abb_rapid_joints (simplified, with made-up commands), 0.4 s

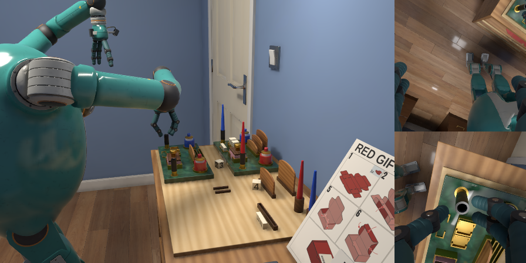R joints 81 18 -59 70 71 -96 73, 497 24 102, 0 0 -100, 99 -15 0, 28, tips 0 -23 146, 12 22 147, -12 22 147. L joints 97 79 -50 112 -63 112 -27, 358 254 383, 0 -1 -100, 0 -100 1, 126, tips 0 75 145, 12 -74 147, -12 -74 147. Torso joints 485. Base. Camera -181 -1047 507, 59 75 -31, 78 -62 -3
T_ROB_R: MoveAbsJ [81.2,18.3,-59.3,70.3,70.8,-96.2,72.5], v10, fine, tool0;
T_ROB_R: g_MoveTo 28.1;
T_ROB_R: Set_thumb [0.0,-23.0,145.6];
T_ROB_R: Set_index [11.5,22.2,146.8];
T_ROB_R: Set_middle [-11.5,22.3,146.8];
T_ROB_L: MoveAbsJ [96.9,78.5,-49.7,111.5,-62.9,111.7,-27.1], v10, fine, tool0;
T_ROB_L: g_MoveTo 126.1;
T_ROB_L: Set_thumb [0.0,75.1,145.4];
T_ROB_L: Set_index [11.5,-74.1,146.5];
T_ROB_L: Set_middle [-11.5,-74.1,146.5];
Set_torso [484.6];
Set_base [0.0,0.0,0.0];

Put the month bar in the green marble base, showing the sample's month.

T_ROB_R: MoveAbsJ [77.9,30.1,-56.9,84.2,74.3,-99.0,76.3], v200, fine, tool0;
T_ROB_R: Set_thumb [0.0,-22.6,145.6];
T_ROB_R: Set_index [11.5,22.1,147.0];
T_ROB_R: Set_middle [-11.5,23.1,146.7];
T_ROB_L: MoveAbsJ [96.8,78.5,-49.7,111.5,-63.0,111.6,-27.0], v10, fine, tool0;
Set_base [-0.1,-0.1,0.0];
